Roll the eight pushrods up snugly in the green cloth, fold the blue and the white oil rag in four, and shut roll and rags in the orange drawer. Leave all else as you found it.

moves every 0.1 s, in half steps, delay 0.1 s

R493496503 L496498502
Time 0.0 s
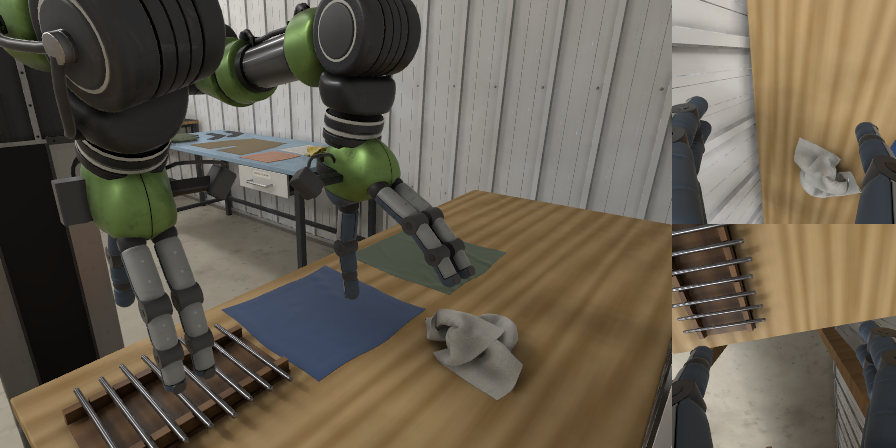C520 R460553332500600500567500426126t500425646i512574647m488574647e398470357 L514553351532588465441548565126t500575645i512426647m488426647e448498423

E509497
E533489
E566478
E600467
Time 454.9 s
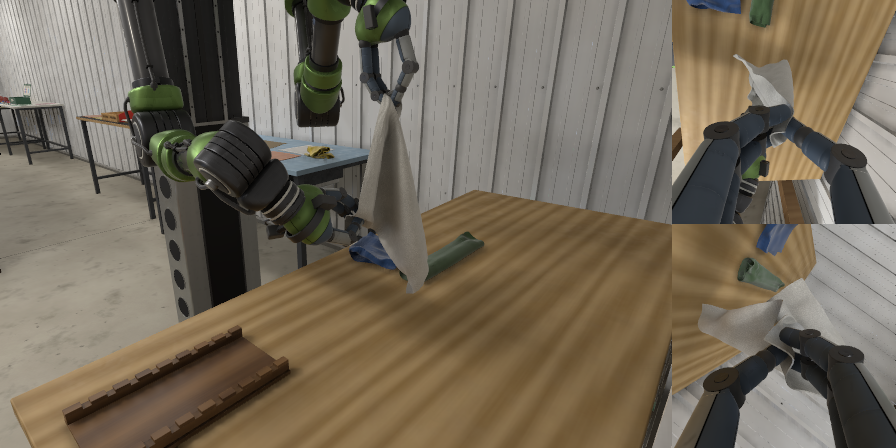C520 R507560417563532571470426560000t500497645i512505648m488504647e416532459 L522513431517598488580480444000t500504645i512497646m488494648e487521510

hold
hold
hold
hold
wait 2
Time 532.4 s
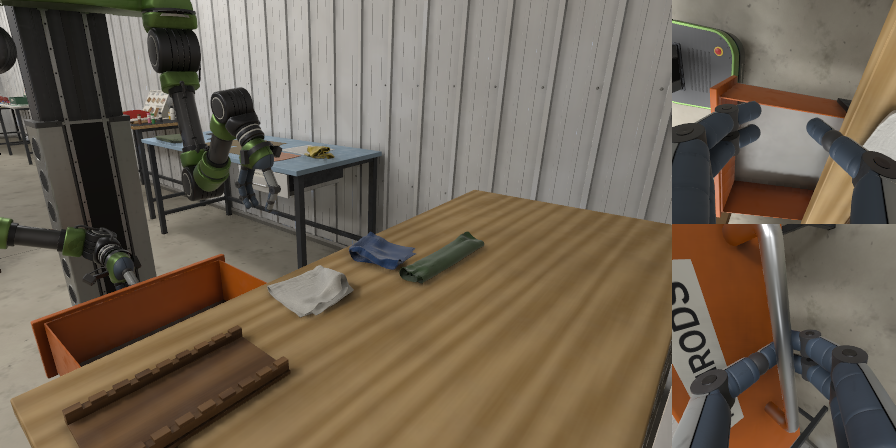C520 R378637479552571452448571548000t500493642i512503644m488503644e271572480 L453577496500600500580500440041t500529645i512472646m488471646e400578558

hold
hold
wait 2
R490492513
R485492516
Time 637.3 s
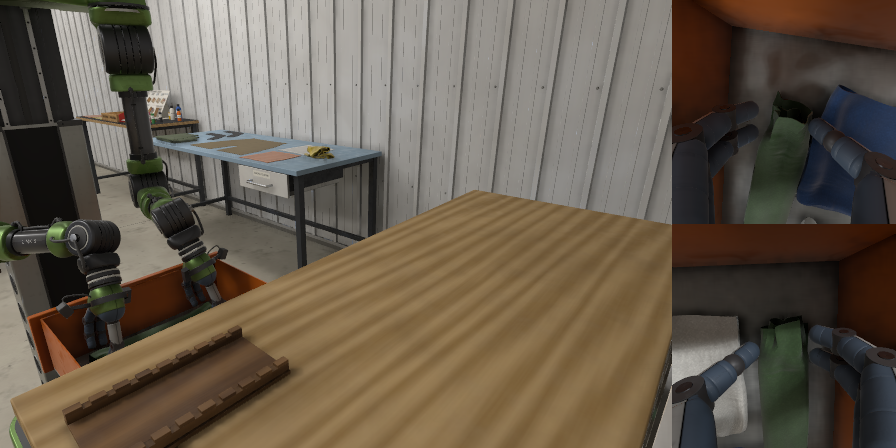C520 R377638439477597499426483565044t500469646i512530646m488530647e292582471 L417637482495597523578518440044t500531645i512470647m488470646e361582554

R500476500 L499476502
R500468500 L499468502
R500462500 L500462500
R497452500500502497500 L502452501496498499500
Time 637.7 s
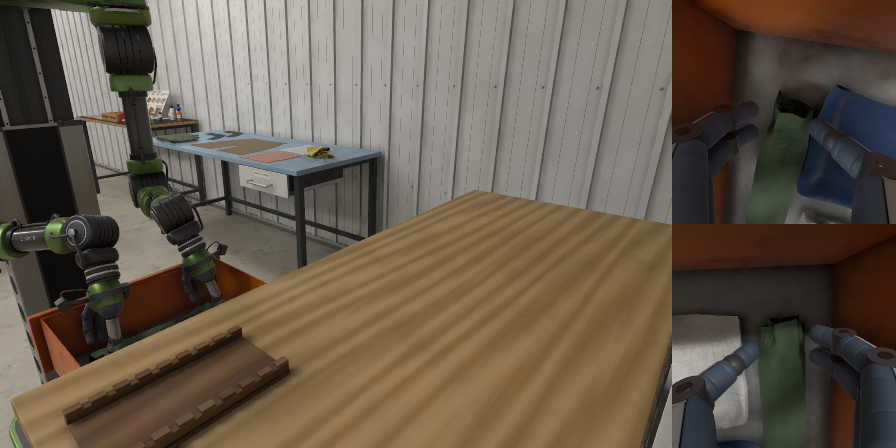C520 R377634439477597499426483564044t500469646i512530646m488530647e292582471 L417634482495597523578518440044t500531645i512470647m488470646e361582554

R496440499500502493500 L503440502494498498500
R496424499498504489500 L504424505490496497500
R493412500498504486500 L504412508487494498500
R493406500499504484500 L506404512485494496500
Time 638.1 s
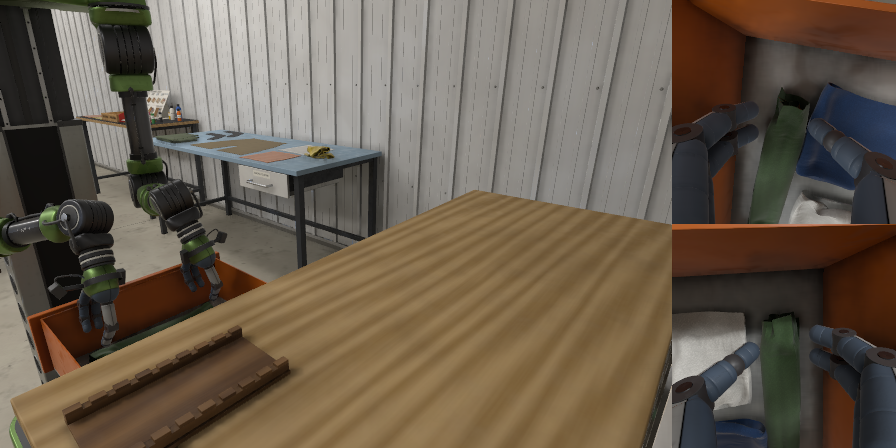C520 R376625439480598499426485565044t500469646i512530646m488530647e292582471 L418625482496598520579515440044t500531645i512470647m488470646e361582554

R490404500500504483500 L509404514484492495500
R486412502500504483500 L517410518484490495500
R482422504500504483500 L525418524484488495500
R480434507500502483500 L531428531485488496500
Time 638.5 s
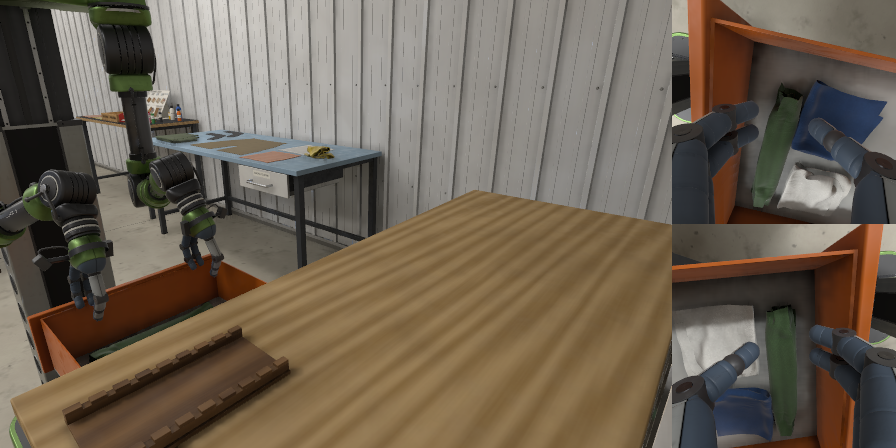C520 R375610439489599500426492567044t500469646i512530646m488530647e290582471 L420610484498599511582508443044t500531645i512470647m488470646e360582555

R478444509501502486500 L535438534485488496500
R481458508501500488500 L531452531488490499500
R487470508500500493500 L523466523491492498500
R492482504499500494500 L513480512
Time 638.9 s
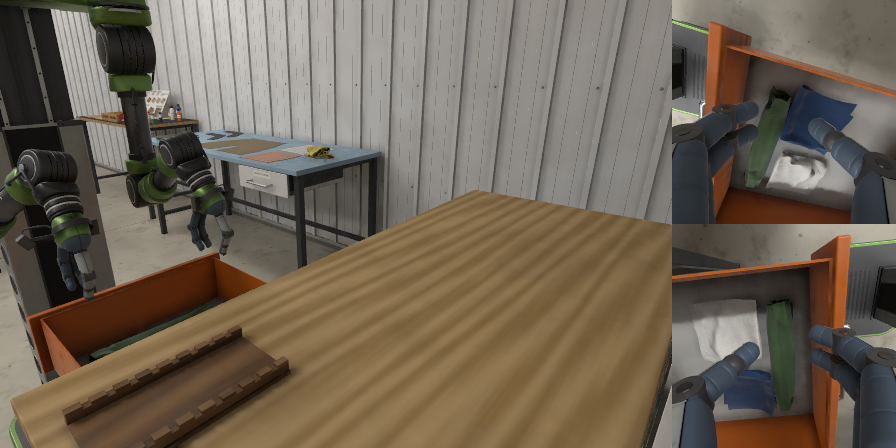C520 R373601440498600500427498568044t500469646i512530646m488530647e286582472 L425600489499600502585502448044t500531645i512470647m488470646e360582555

R496490502500500497500 L505490506
hold
hold
hold
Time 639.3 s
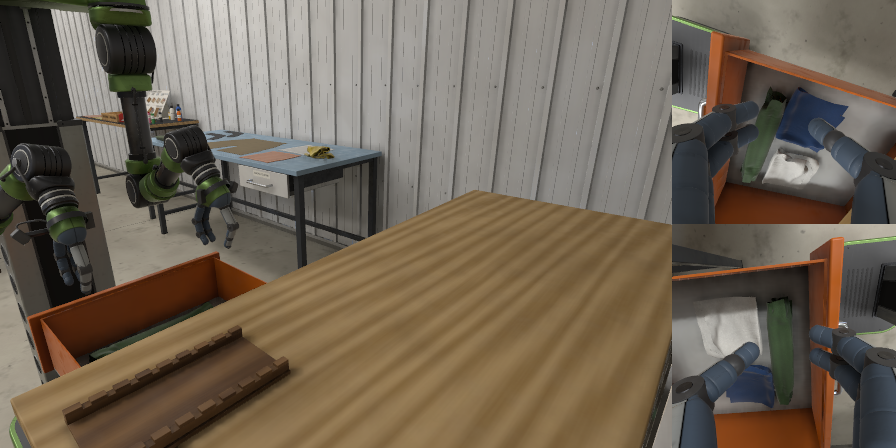C520 R372599440500600500427500568044t500469646i512530646m488530647e285582472 L427597490499600500586501449044t500531645i512470647m488470646e360582554

R496500509498500499500t500504500i500496500m500495500
R490500523497500498500t500505500i500495500m500494500
R480502543493500492500t500505500
R472504564490500490500t500505500i500495500m500494500
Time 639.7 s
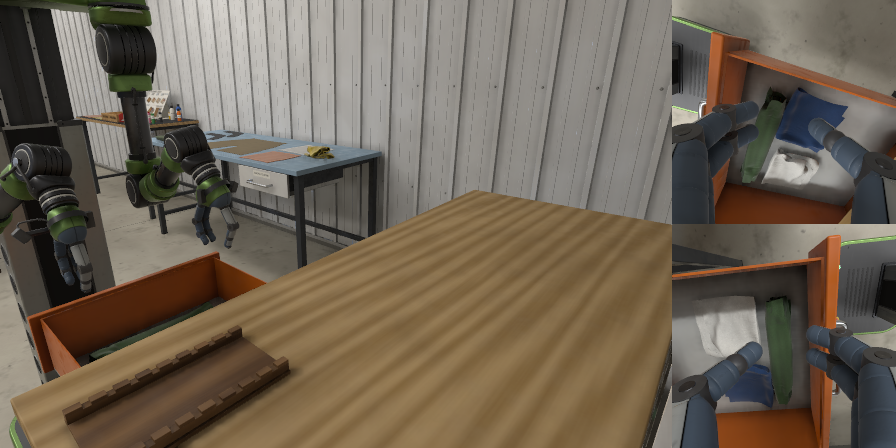C520 R371599442501600499427501568039t500472646i512528646m488527647e284582473 L427597490499600500586501450044t500531645i512470647m488470646e360582555

R466504582488500486500t500505500i500496500m500494500
R461508591486500485500t500505500i500496500m500494500
R462512597483500482500t500505500i500496500m500494500
R462520597483500480500t500505500i500496500m500494500
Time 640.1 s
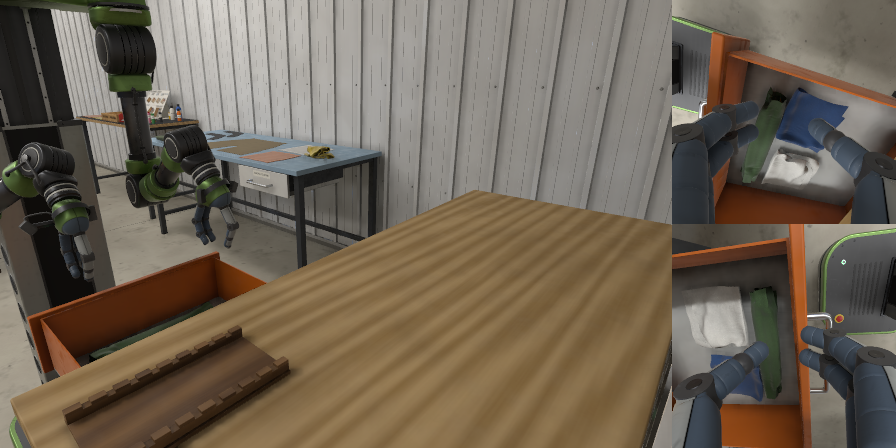C520 R366600455508599492427512568026t500478645i512523646m488520647e272581473 L427597490499600500586501449044t500531645i512470647m488470646e360582555

R466530597480500477500t500505500i500496500m500494500
R470540595479500474500t500505500i500496500m500494500
R474548593476498472500t500505500i500496500m500494499
R477554590476498472500t500505500i500496500m500494499
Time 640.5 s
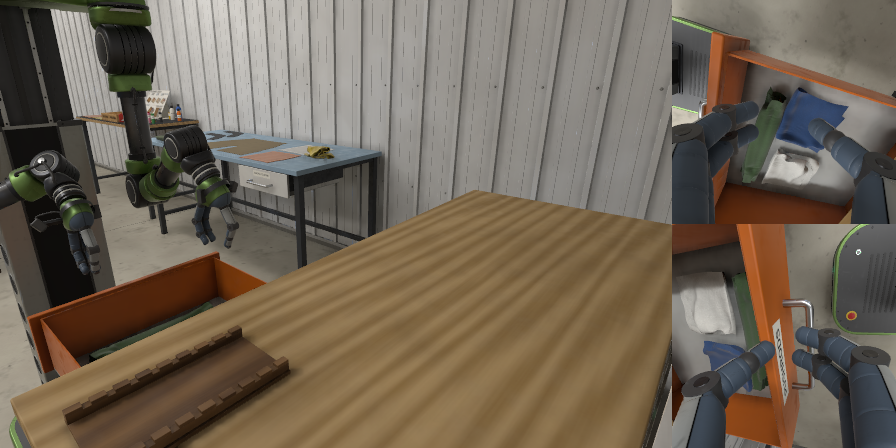C520 R362604468518597482429526566016t500483645i512519646m488514647e261578463 L427597490499600500586501449044t500531645i512470647m488470646e360582554

R483558582478498473500t500505500i500496500m500494500
R487564573479498474500t500505500i500496500
R495570559480500477500t500505500i500496500m500495500
R502578547483500480500t500505500i500496500
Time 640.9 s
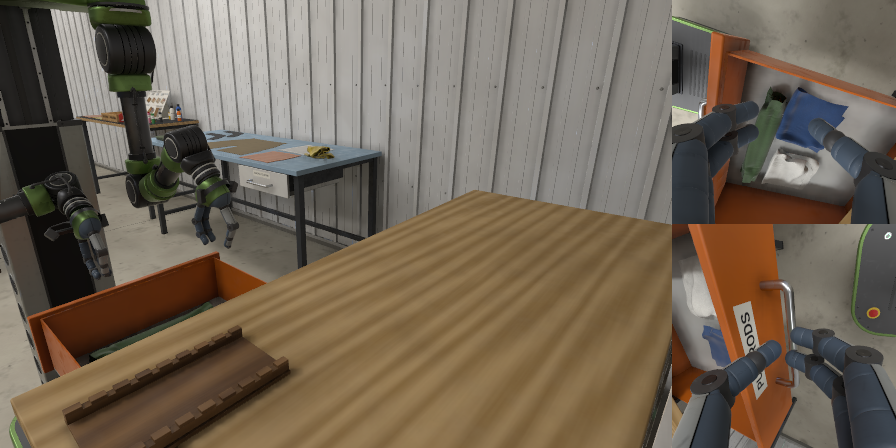C520 R359614482534588468435547560004t500490646i512514646m488507647e265578453 L427597490499600500586501449044t500531645i512470647m488470646e360582554

R508582536483500482500t500504500i500496500
R511584531485500484500t500503500i500496500
R511582526486500485500i500495500
R512578521488500486500i500495500
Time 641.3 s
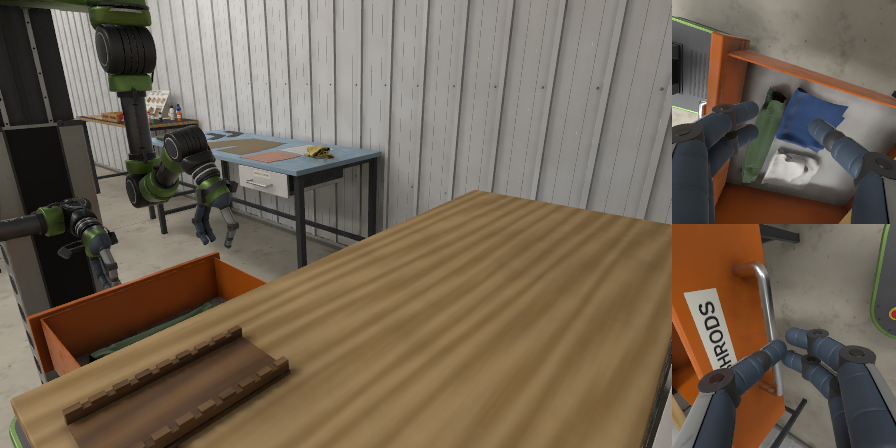C520 R361628488543581460441559555000t500494646i512509646m488505647e272579454 L427597490499600500586501449044t500531645i512470647m488470646e360582554

R513570512490498490500i500495500
R514562505493498492500t500508497i500496498m500494498
R514554498t500515492i500491495m500488494
R512546494498500496500t500519489i500487493m500484492
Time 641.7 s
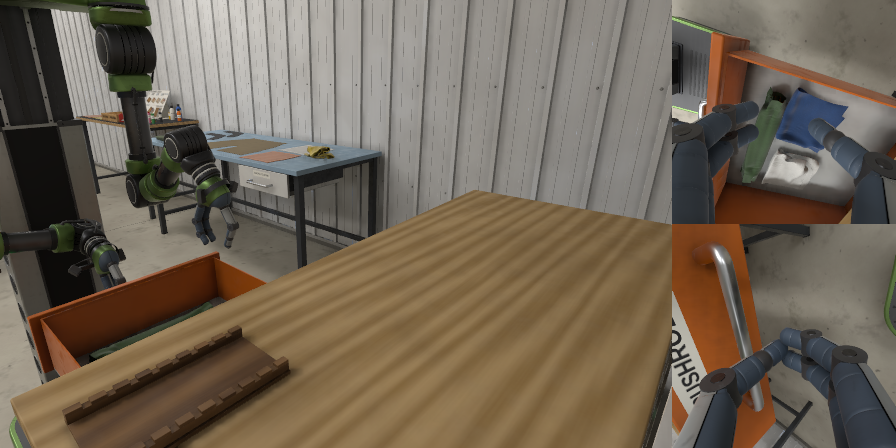C520 R363639490548576455444565551000t500496645i512505646m488504646e276581459 L427597490499600500586501449044t500531645i512470647m488470646e360582554

R509536494t500514492i500490495m500488494
R507524498498500499500i500491496
R503514500498500499500t500506497i500497499m500494498
Rt500499500i500501501m500499500
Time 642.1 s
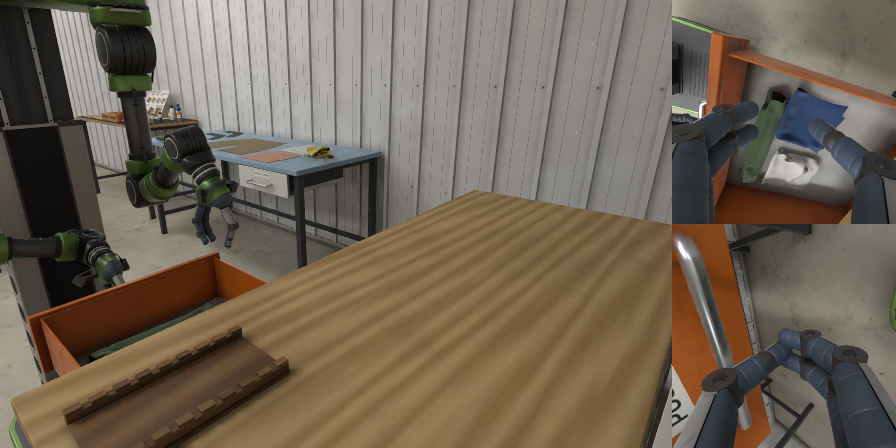C520 R365645489549574455445567550000t500498644i512504645m488503646e278581461 L427597490499600500586501449044t500531645i512470647m488470646e360582554

Rt500498500i500502501m500500499
Ri500502500m500500499
Ri500501500
Rm500499500
R500500500
R501500498t500501500
R502500497
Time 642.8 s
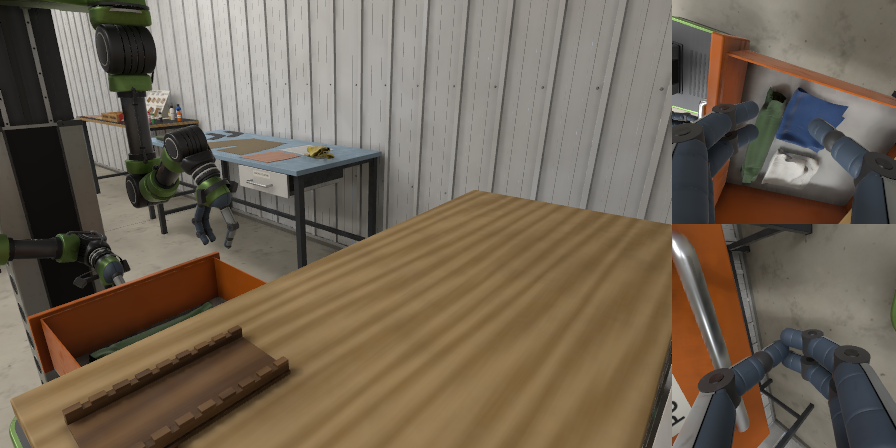C520 R365645489549574454445567550000t500496644i512506646m488504646e278581462 L427597490499600500586501449044t500531645i512470647m488470646e360582554

R505498494i500499500
R508498493
R510498490
R511500488
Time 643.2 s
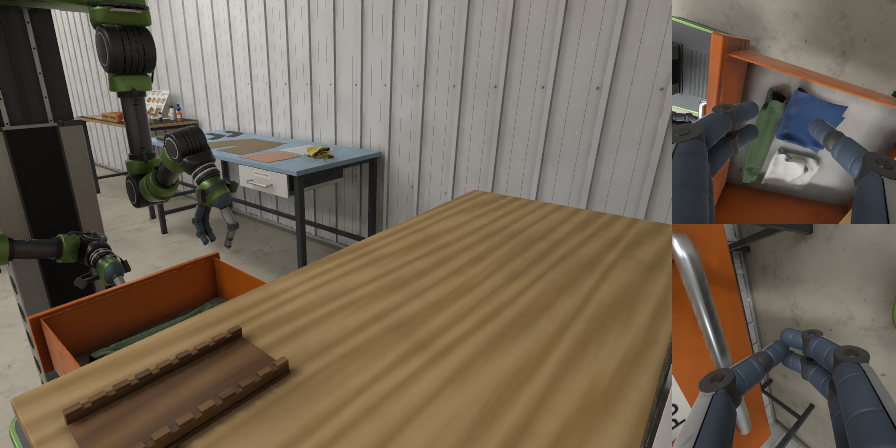C520 R366645488549574454445567550000t500496644i512506646m488504646e278581462 L427597490499600500586501449044t500531645i512470647m488470646e360582554

R514500488
R515500486
R516498485
R518498483
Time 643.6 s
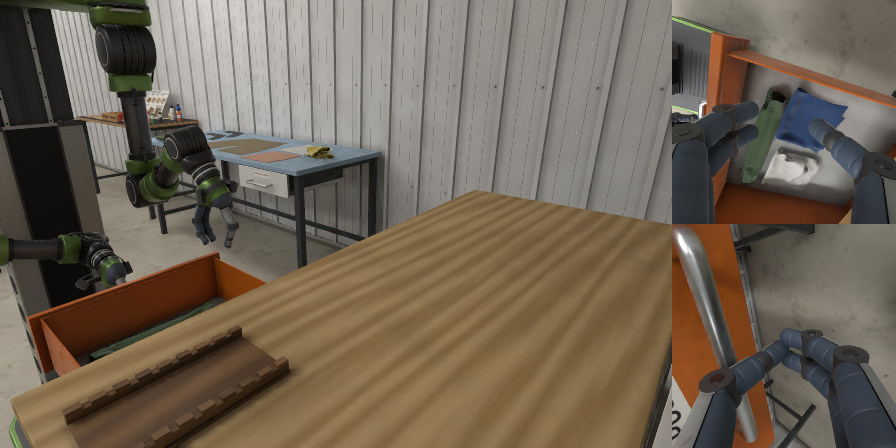C520 R368645486549574454445567550000t500496644i512505646m488504646e278581462 L427597490499600500586501449044t500531645i512470647m488470646e360582554

R521500478
R528500473
R530500470
R534500468
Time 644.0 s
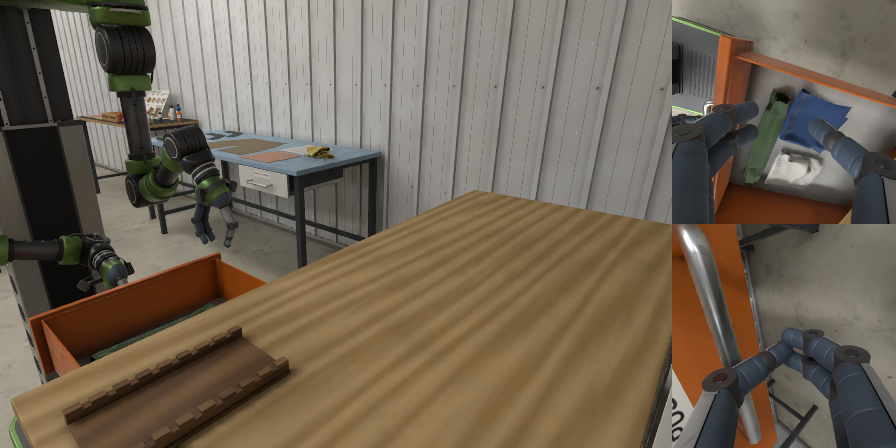C520 R370645485550573454446568550000t500499643i512507646m488505647e277581463 L427597491500600500586500449044t500531645i512470647m488470646e360582555

R534500468
R537500465t500497500m500498499
R541500463
R543500460
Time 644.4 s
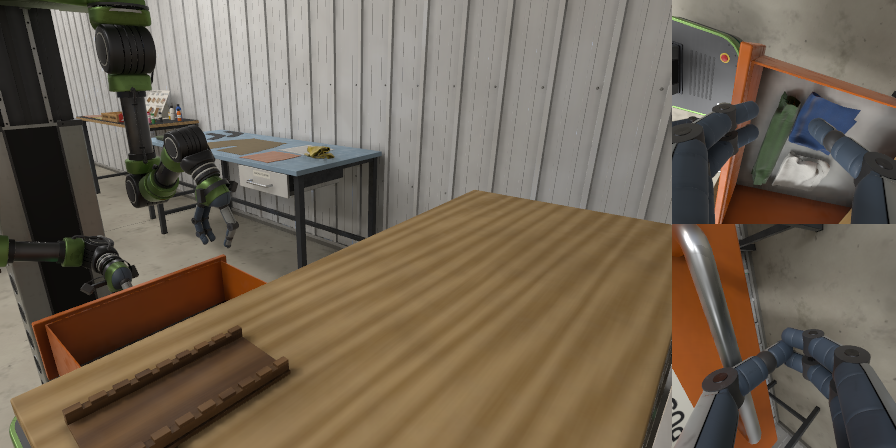C520 R375645480550573454446568550000t500499643i512507646m488506647e277581464 L427597491500600500586500449044t500531645i512470647m488470646e360582554

R547500458
R548500456
R549500455
R549500455
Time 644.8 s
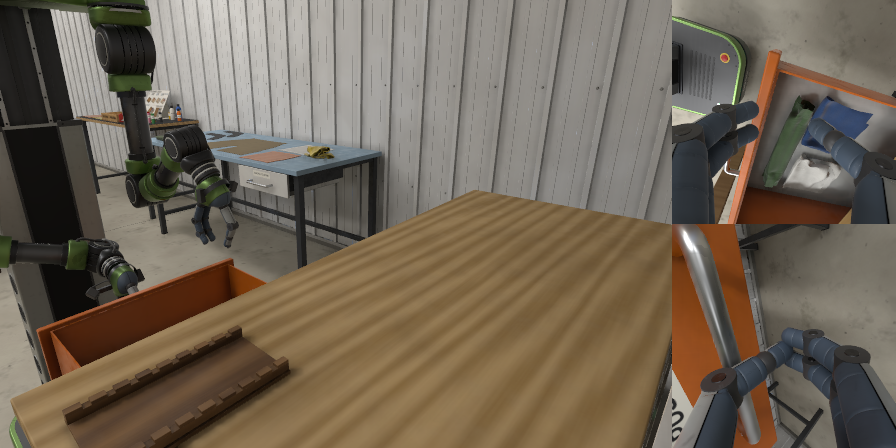C520 R382645474550573454446568550000t500499643i512507646m488506647e278582466 L427597491500600500586500449044t500531645i512470647m488470646e360582554

R551500453
R552500454
R552500454
R552500454
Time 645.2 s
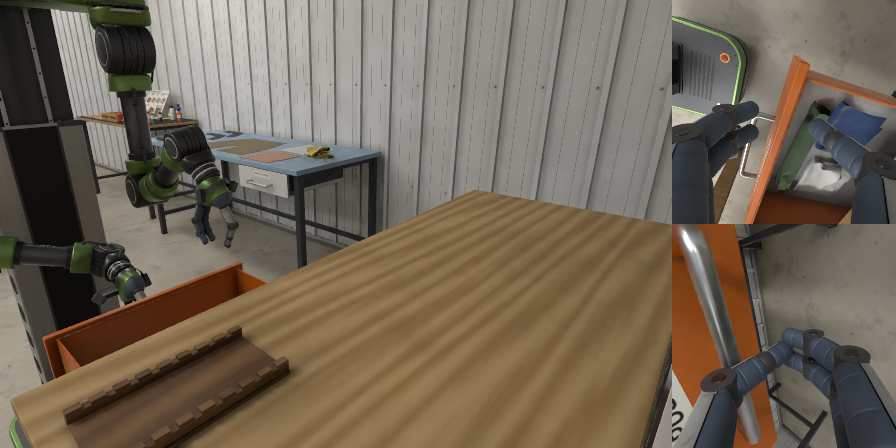C520 R389645468550573454446568550000t500499642i512507646m488506647e280582469 L427597491500600500586500449044t500531645i512470647m488470646e360582554

R552498454
R552498454t500496501
R552498454
R553498453
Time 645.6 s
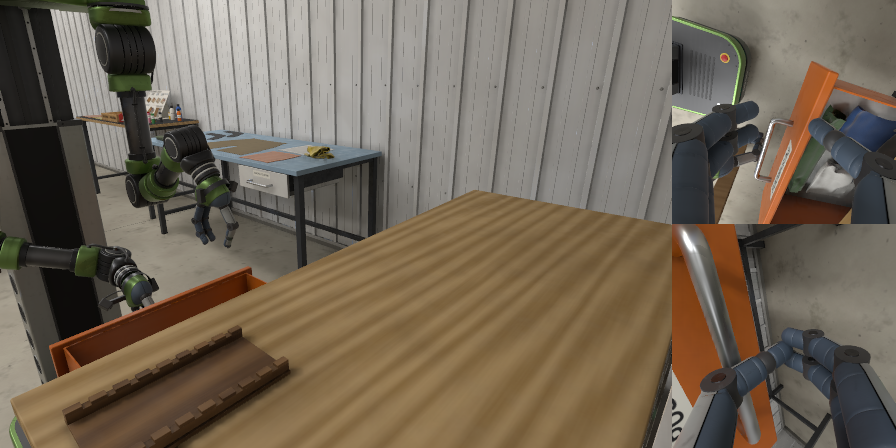C520 R396645461550573454446568550000t500499642i512507646m488506647e283582471 L427597491500600500586500449044t500531645i512470647m488470646e360582554

R553498453
R553498453
R552498454
R552498454
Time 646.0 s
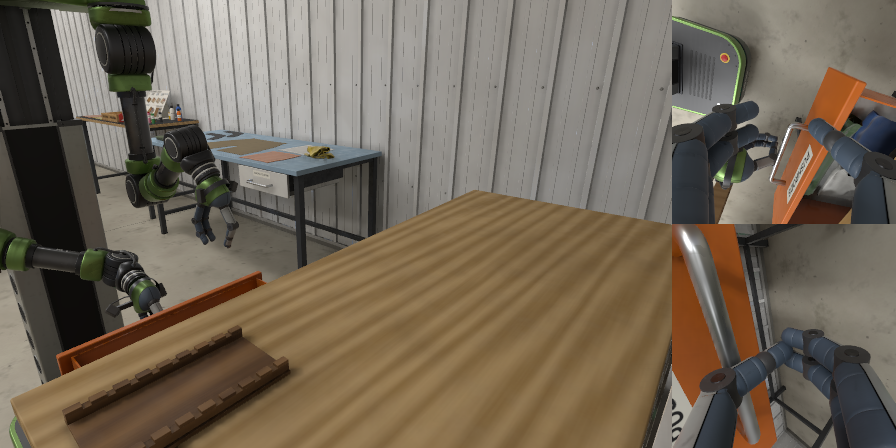C520 R403645455550573454446568550000t500499642i512507646m488506646e288582472 L427597491499600500586500449044t500531645i512470647m488470646e360582554

R552498454
R551498456
R549498459m500499499
R543498463
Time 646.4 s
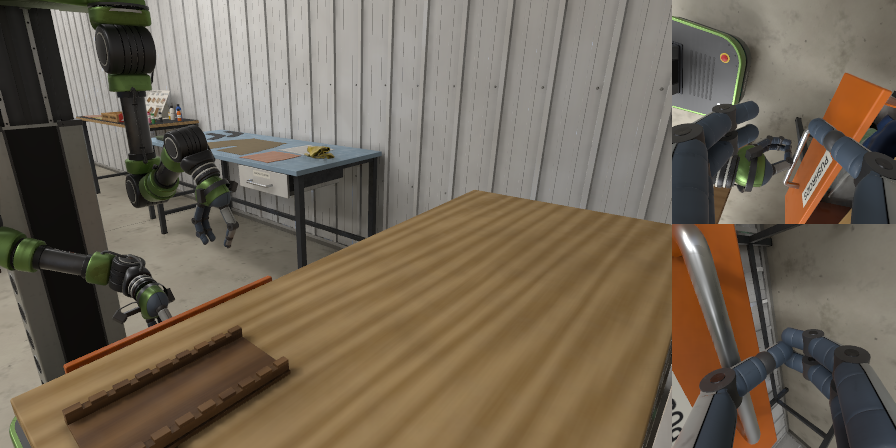C520 R410645448550573454446568550000t500499642i512507646m488506646e295582473 L427597491499600500586500449044t500531645i512470647m488470646e360582554

R541498466m500499500
R537498468
R535498471
R532498474
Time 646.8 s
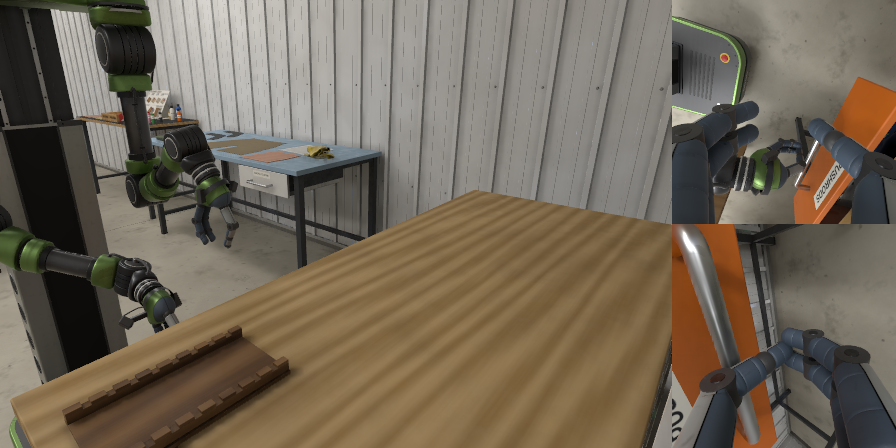C520 R416645443550573454446568550000t500499642i512507646m488506647e300581473 L427597491499600500586500449044t500531645i512470647m488470646e360582554

R529498475
R528498476
R526498479
R523498483
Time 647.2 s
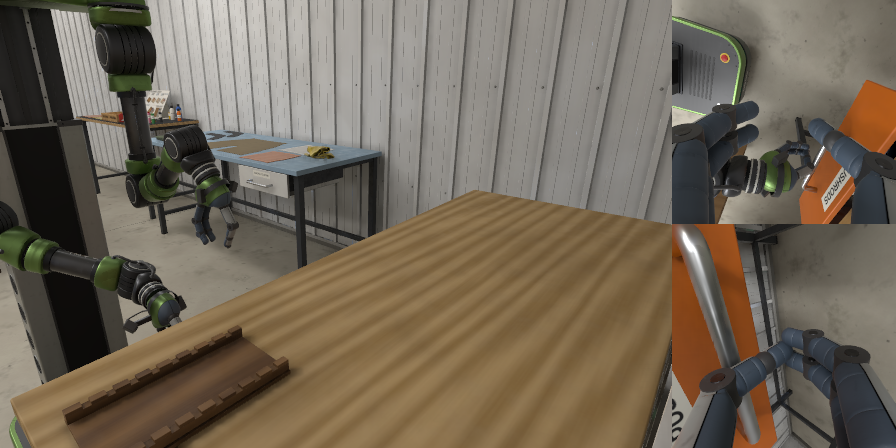C520 R419645440550573454446568550000t500499642i512507646m488506647e304581472 L427597491499600500586500449044t500531645i512470647m488470646e360582554

R519498484
hold
hold
Rm500498499
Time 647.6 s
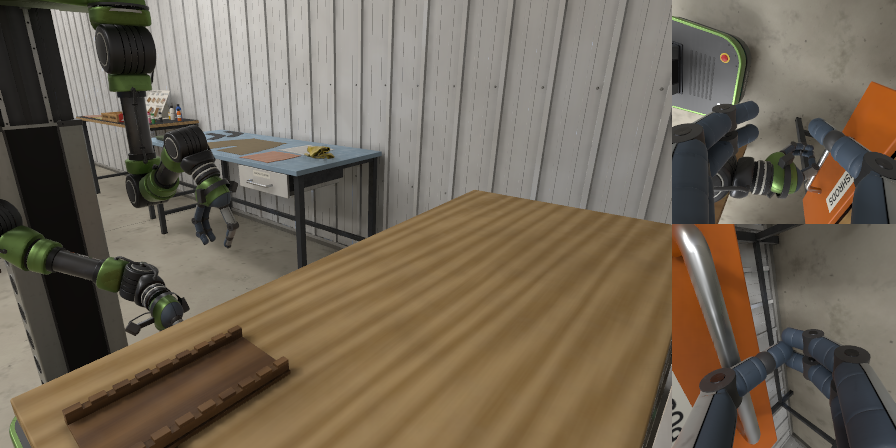C520 R422645438550573454446568550000t500499642i512507646m488506647e306580472 L427597490499600500586500449044t500531645i512470647m488470646e360582554

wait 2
R510498493
R513498490
R516498489
R516498489
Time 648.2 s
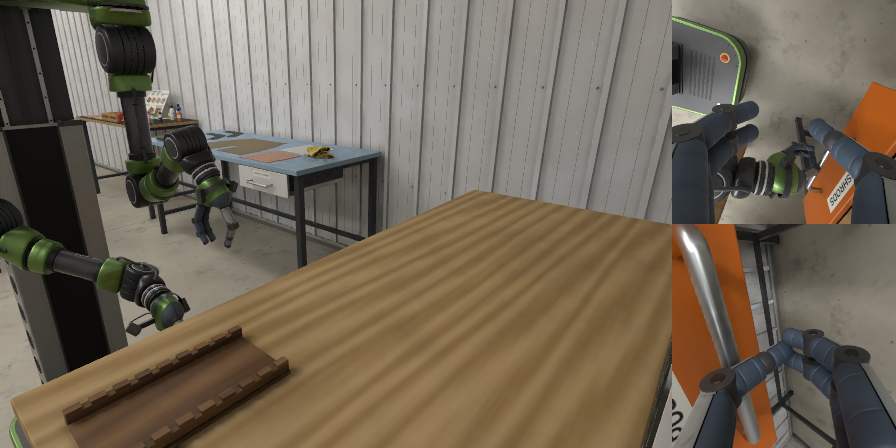C520 R422645437550573454446568550000t500499642i512507646m488506646e306580472 L427597491499600500586500449044t500531645i512470647m488470646e360582554

R516498489
R516498489
R513498490
hold
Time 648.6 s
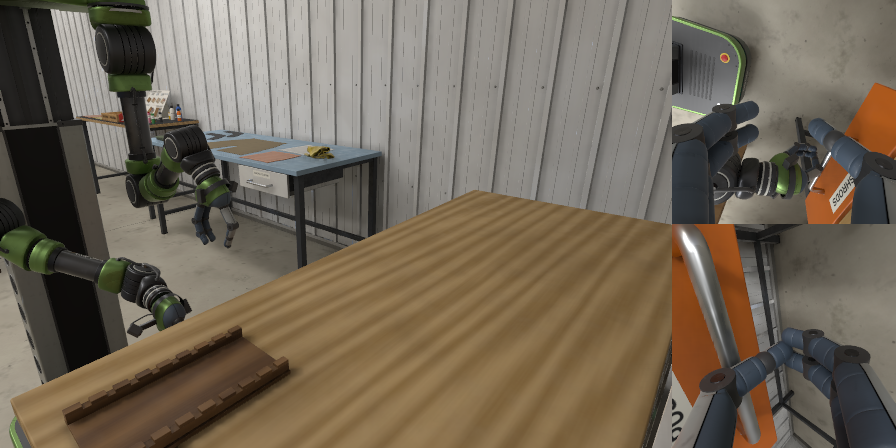C520 R423645436550573454446568550000t500499642i512507646m488506646e308580472 L427597490499600500586500449044t500531645i512470647m488470646e360582554

hold
hold
R510498493
R512498491
R513498490
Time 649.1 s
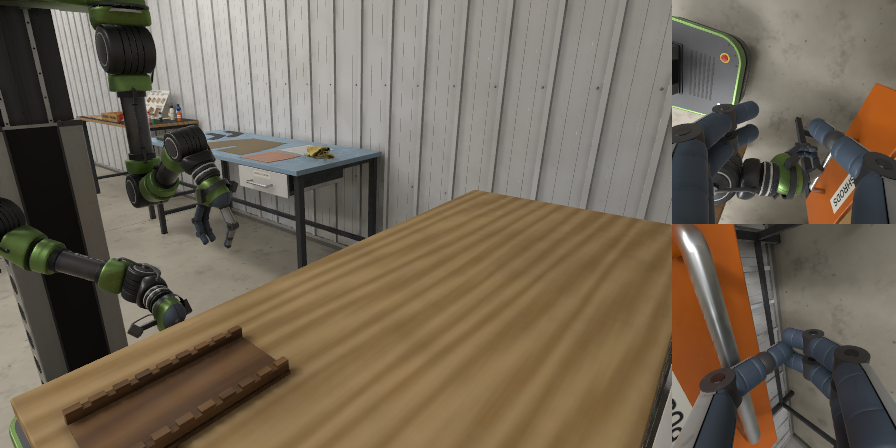C520 R424645436550573454446568550000t500499642i512507646m488506646e308580472 L427597491499600500586500449044t500531645i512470647m488470646e360582554

R514498488
R514498488
R516498489
R513498490
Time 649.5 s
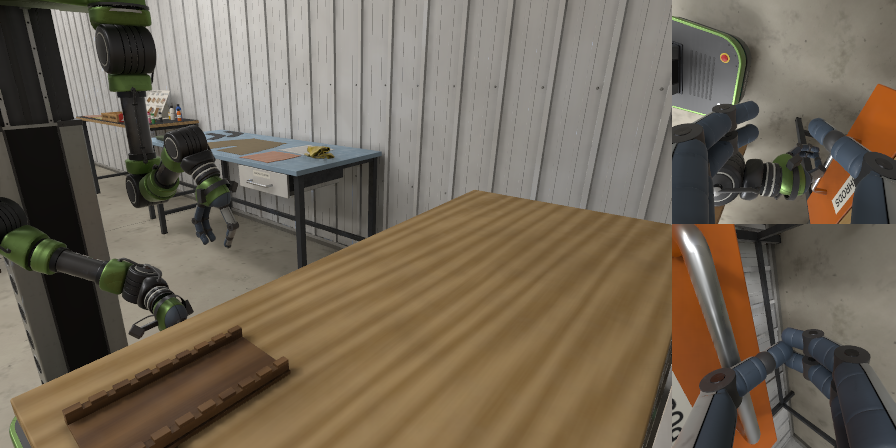C520 R424645435550573454446568550000t500499642i512507646m488506646e309579471 L427597491499600500586500449044t500531645i512470647m488470646e360582554

hold
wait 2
R512498491
R514498488
R517498488
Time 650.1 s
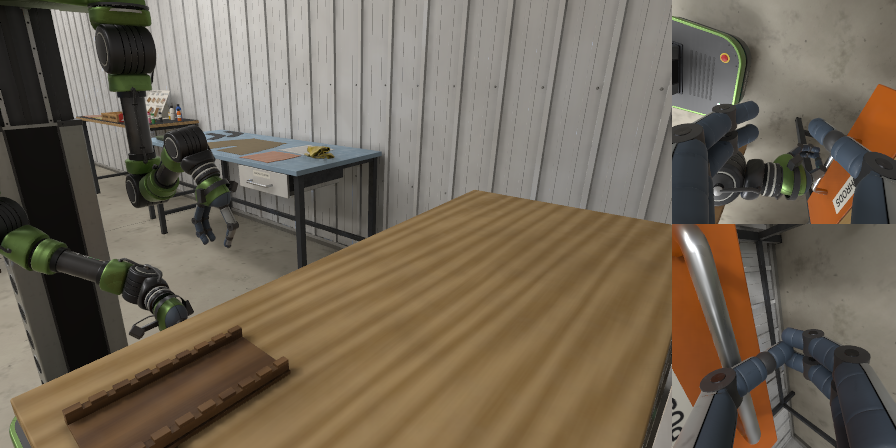C520 R425645435550573454446568549000t500500642i512507646m488506646e310579471 L427597491499600500586500449044t500531645i512470647m488470646e360582554

R518498486
Rm500498500
Rt500494502
hold
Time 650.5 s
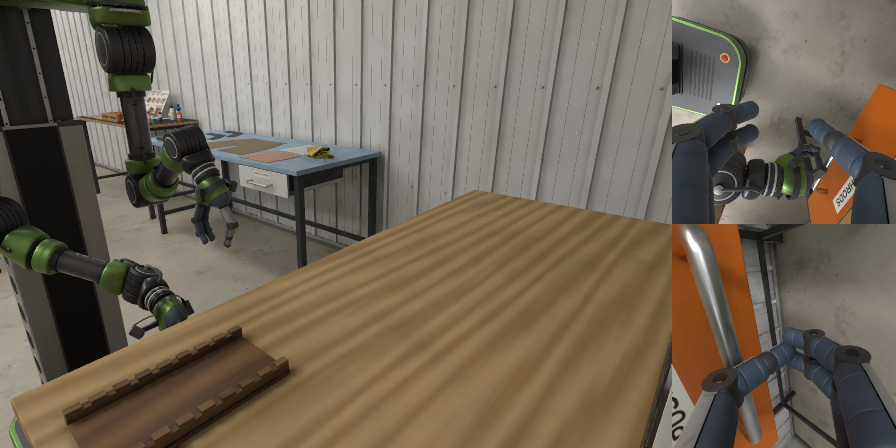C520 R425645435551572453447569549000t500502641i512507647m488507647e310579471 L427597491500600500586500449044t500531645i512470647m488470646e360582554

hold
R512500491t500489504i500501500m500501500
R506500495t500476506i500513501m500514501
R496500505t500465505i500519500m500529500
R488496513t500461505i500524500m500532500
R477490520t500462503i500522499m500523499
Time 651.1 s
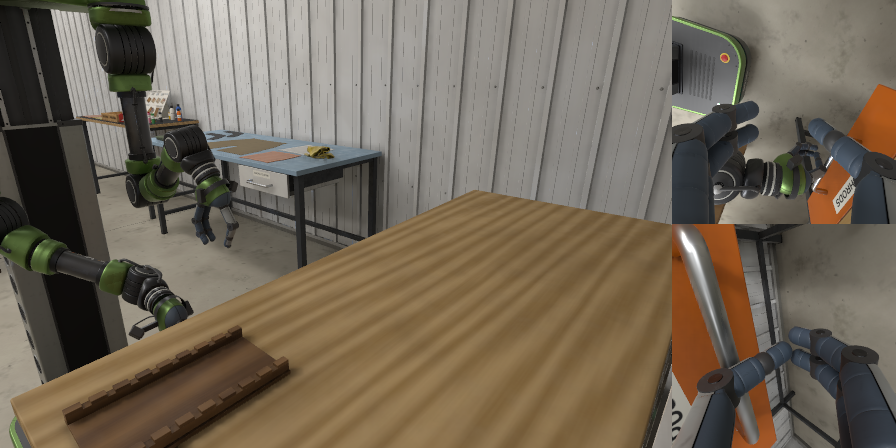C520 R424646435550573454446569549005t500495642i512516647m488518648e309579471 L427597491499600500586500450044t500531645i512470647m488470646e360582554

R469486527505500504500t500462501m500511499
R457484533506500505500t500466499m500503499
R443480539507500508500t500473498i500503500
R429476544508500509500
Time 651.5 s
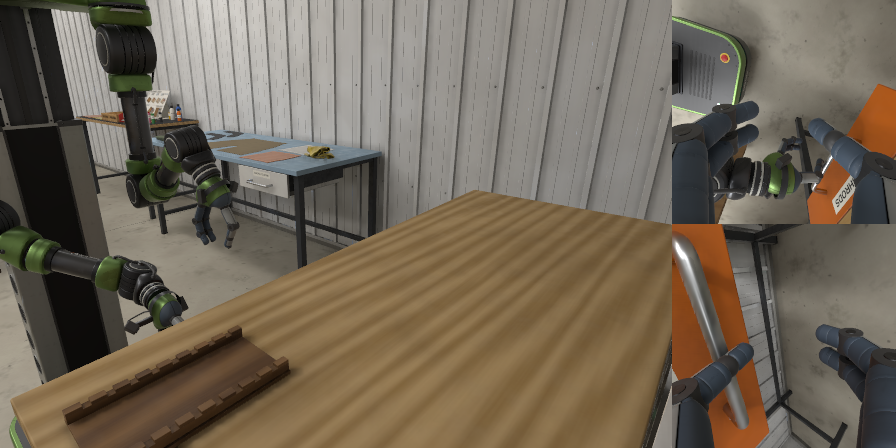C520 R420645439549574455445567550062t500459645i512537646m488540647e303581472 L427597490499600500586501449044t500531645i512470647m488470646e360582554

R417472547510500510500t500494499
R412466544512500511500t500511502m500499500
R410460540514500515500t500516502
R410454532515500516500t500515502
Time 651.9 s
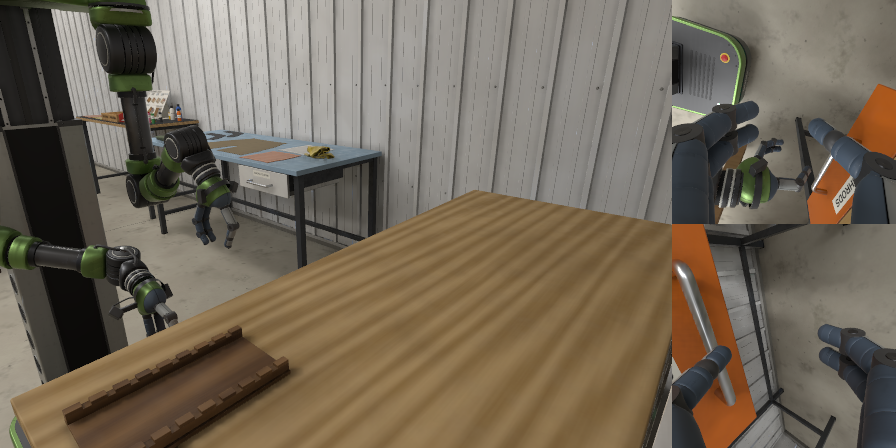C520 R408640446545579458442562553076t500446643i512538647m488539647e290582472 L427597490499600500586501449044t500531645i512470647m488470646e360582555

R411450525516500519500
R416448519517500518500
R422452514517500518500
R439460511514500515500
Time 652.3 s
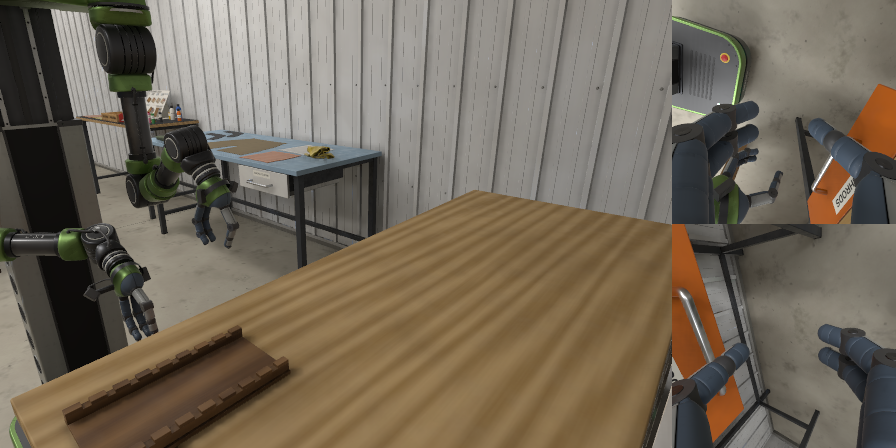C520 R393633451538586465437551558061t500460645i512538647m488539647e276582471 L427597490499600500586501449044t500531645i512470647m488470646e360582554

R457472507509500512500
R475482503
hold
R494496501
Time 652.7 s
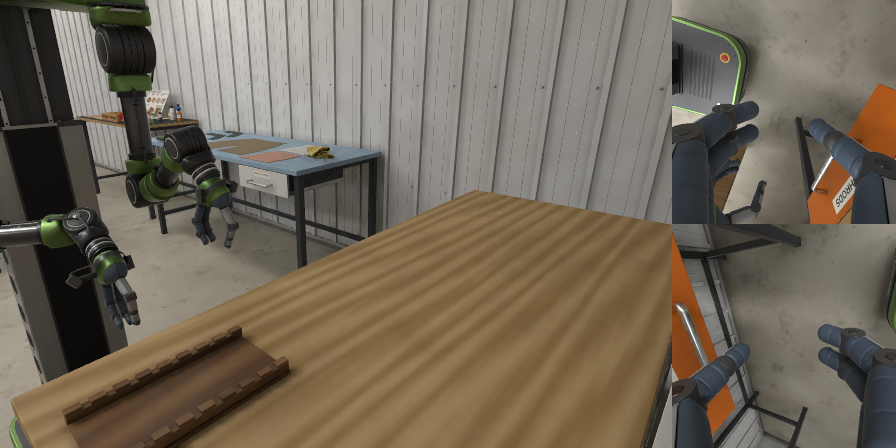C520 R385628453531590471433543561061t500460645i512538647m488539647e270581470 L427597490499600500586501449044t500531645i512470647m488470646e360582554

hold
hold
hold
hold
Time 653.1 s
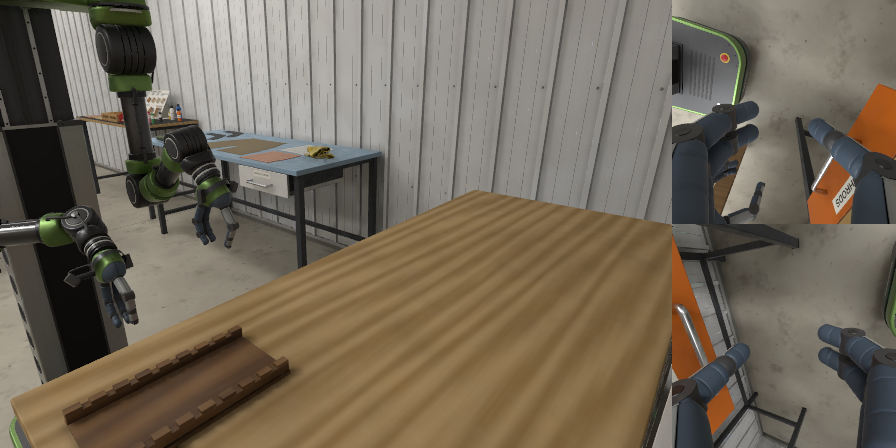C520 R384628453531591471433542561061t500460645i512538647m488539647e270581470 L427597490499600500586501449044t500531645i512470647m488470646e360582554

hold
hold
hold
hold
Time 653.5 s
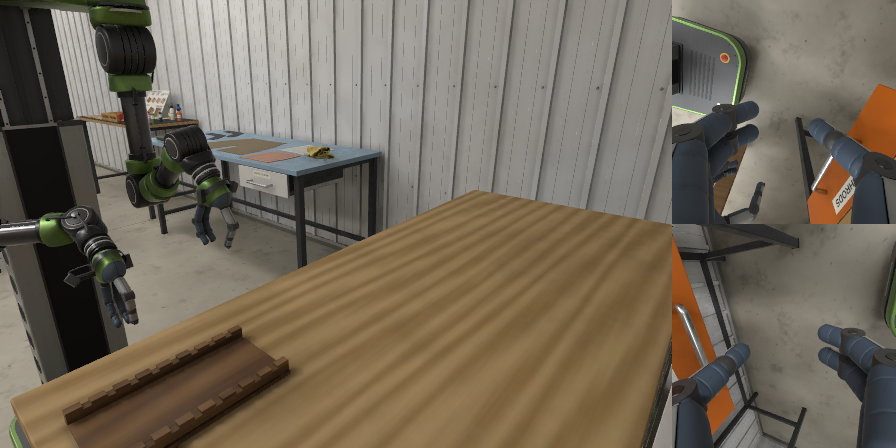C520 R384628453531591471433542561061t500460645i512538647m488539647e270581470 L427597490499600500586501449044t500531645i512470647m488470646e360582554

done
